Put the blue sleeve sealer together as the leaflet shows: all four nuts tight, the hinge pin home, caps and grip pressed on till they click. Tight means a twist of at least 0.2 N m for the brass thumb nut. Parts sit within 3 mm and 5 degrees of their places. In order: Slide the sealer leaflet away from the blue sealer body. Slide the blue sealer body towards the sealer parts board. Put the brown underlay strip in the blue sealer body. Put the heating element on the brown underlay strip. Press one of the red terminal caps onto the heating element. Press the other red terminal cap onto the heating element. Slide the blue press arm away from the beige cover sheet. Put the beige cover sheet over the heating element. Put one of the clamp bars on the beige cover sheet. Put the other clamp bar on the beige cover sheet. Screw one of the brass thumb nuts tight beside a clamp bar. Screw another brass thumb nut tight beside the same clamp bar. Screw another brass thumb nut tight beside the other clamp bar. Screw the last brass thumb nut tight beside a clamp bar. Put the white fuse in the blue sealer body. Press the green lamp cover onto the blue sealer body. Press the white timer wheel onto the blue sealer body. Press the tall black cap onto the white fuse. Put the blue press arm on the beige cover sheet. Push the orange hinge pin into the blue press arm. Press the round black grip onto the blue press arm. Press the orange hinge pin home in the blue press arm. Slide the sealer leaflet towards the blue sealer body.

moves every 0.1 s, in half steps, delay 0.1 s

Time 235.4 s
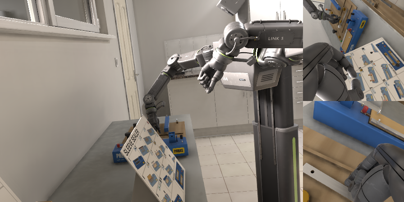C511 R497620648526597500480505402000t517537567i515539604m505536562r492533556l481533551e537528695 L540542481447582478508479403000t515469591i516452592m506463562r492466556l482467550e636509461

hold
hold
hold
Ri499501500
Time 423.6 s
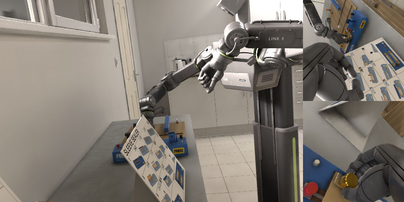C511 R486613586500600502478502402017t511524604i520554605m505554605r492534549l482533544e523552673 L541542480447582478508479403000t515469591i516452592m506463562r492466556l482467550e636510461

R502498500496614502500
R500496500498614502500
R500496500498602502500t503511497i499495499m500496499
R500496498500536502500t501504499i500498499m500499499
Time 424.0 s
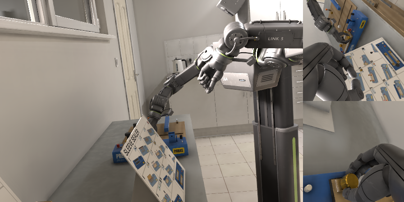C511 R487613586500600500422500437017t510525604i520554605m505554605r492534548l482534543e527559673 L540542481447582478508479403000t515469591i516452592m506463562r492466556l482467550e636510461

R500498498500458500500t500499500i500501500m500501500
R500498500502398500500i500502500
R500500504502374500500t500500499i500503500m500502500
R500498504500370500500t500499500i500503500m500503500
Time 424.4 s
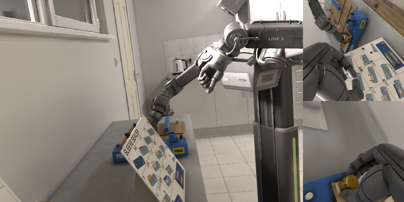C511 R487613586500600501426501433021t510522604i520555605m505556605r492534548l482534543e527559673 L540542480447582478508479403000t515469591i516452592m506463562r492466556l482467550e636509461

R498498502498370498500t500498500
R496496502498372498500m500501500
R498494500498370498500t503503500i500498500m500498500r500499507l500498507
R502494498498368498500t503506500i500496500m500496500
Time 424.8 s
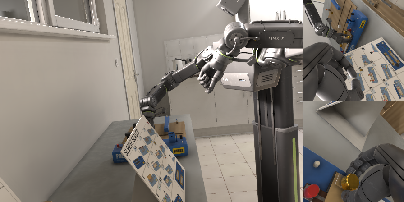C511 R486613586499600502493502400025t510521604i520558605m505558605r492534548l482534543e522552671 L540542480447582478508479403000t515469591i516452592m506463562r492466556l482467550e636510461

R504494498498380496500t502505500i500499500e460506416
R504496500498454496500t501499500i500502500m500496500
R504496500498538498500m500498500
R504498502500600500500t500506499i499497500e526482565
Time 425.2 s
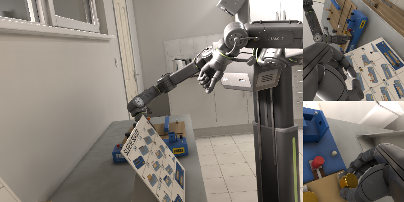C511 R486612586499600500555501416021t513522605i520557605m505555605r492533555l482532550e516553660 L540542480447582478508479403000t515469591i516452592m506463562r492466556l482467550e636510461

R504498504500624500500t501513497i499493499m500497498r500500498l501501498
R504498504498630500500t501517495i499491498m500494497
R504498502496630500500r500500497
R504498498496628500500t504513496i499492498m499492497l500500498
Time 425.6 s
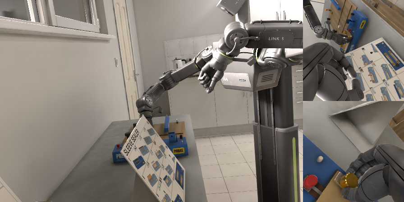C511 R486613586500600502492502400017t511525604i520556605m505554605r492534554l482533549e521550671 L541542481447582478508479403000t515469591i516452592m506463562r492466556l482467550e636510461

R502496498496630502500r500500498
R502496498498632502500r500500498l500500498
R500496500498618504500t504510497i499495498m500495498e508556461
R502496498498546502500t501504499i500498499m500499499r500500501l501500500
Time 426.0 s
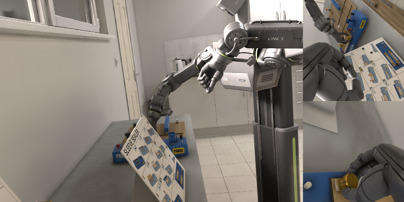C511 R486613586501600501425501433016t511525604i520555605m505553604r492533551l482533547e525555673 L540542481447582478508479403000t515469591i516452592m506463562r492466556l482467550e636510461

R502498498500462502500t499500500i500501500m500501500l500500501
R502498500502400500500t500499500i500502500m500502500
R502498502500376500500t501499500i500503500m501503500
R500498502498374500500t501499500
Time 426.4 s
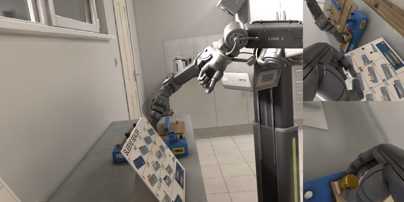C511 R487613586500600501426501433020t510523604i520556605m504555604r492533552l482533547e525555673 L540542481447582478508479403000t515469591i516452592m506463562r492466556l482467550e636509461

R496496502498376500500
R496496500498374500500
R500496500498372498500t502502500i500499501m500499501r500500503l500500503
R502496498498368498500t502505500i500497501m500497501
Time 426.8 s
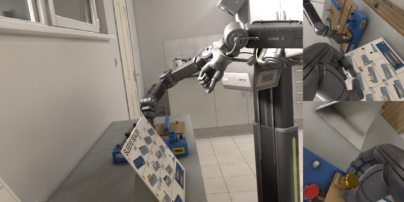C511 R486613586499600502491502400023t511522604i520558605m505557604r492533552l482533547e520548672 L540542480447582478508479403000t515469591i516452592m506463562r492466556l482467550e636509461

R504496498498372496500i500496500
R504494498498406496500t501500500i500494500m500495500
Rt500504499i500497499m500498499
Rt500511497i499495498m500497498r500501498l501500498
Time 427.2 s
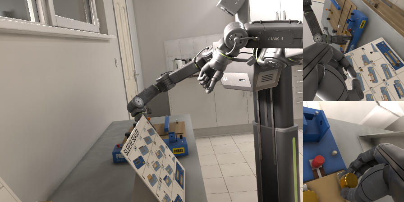C511 R486613586499600500559500420019t513523605i520555606m505554606r492533555l482533550e515551659 L540542480447582478508479403000t515469591i516452592m506463562r492466556l482467550e636509461

R504498504500496500500t501518495i499494498m500496498r500500497
Rt501517495
Ri499493498m500495498r500500498l500500498
Rr500500498l500500498
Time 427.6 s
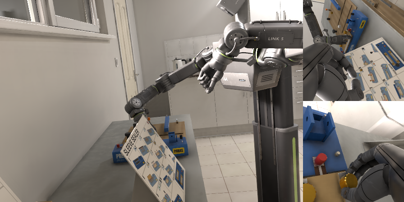C511 R486612586500600499565500424017t512524604i520555605m505553605r492534553l482533548e514551657 L540542481447582478508479403000t515469591i516452592m506463562r492466556l482467550e636510461

R504498500502510500500r500500498e498492504
R504498500502524500500r500500498l500500498
R504498502500558500500
R502498502500590500500r500500498l500501498
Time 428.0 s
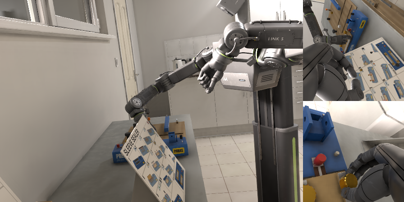C511 R486613586500600500561500421017t512524604i520554605m506553605r492533551l482533546e514550658 L540542480447582478508479403000t515469591i516452592m506463562r492466556l482467550e636510461

R502498502500612500500
R502498502498622500500
R502498502498622500500t504515495r500501499l500501499
R504498502498622500500
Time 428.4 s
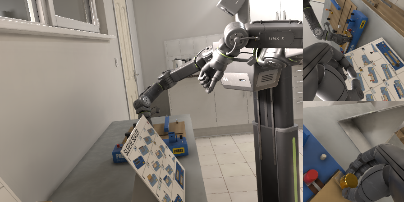C511 R486613586500600502507502400017t511525604i520554605m506553605r492533549l482534544e519548669 L541542481447582478508479403000t515469591i516452592m506463562r492466556l482467550e636510461

R504498500498622500500
R504498498496624502500
R502496498496626504500m499494498r499501499l500500499
R502496498498616504500t504512497i499494499m499495499e506556463
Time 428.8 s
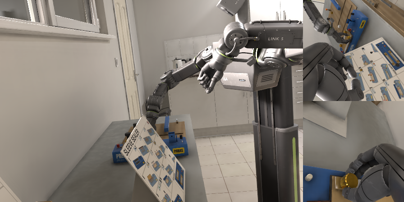C511 R486613586501600502439502421017t511525604i520555605m506554605r492534548l482535543e523551674 L540542481447582478508479403000t515469591i516452592m506463562r492466556l482467550e636509461

R500496498498548502500t502505499i500498499m500498499r500501500
R500498498500462502500t500499500i500501500m501501500r501499501l500500501
R502500500500396500500m501502500l500500501
R504498502500372500500t500499500i500502500m500503500
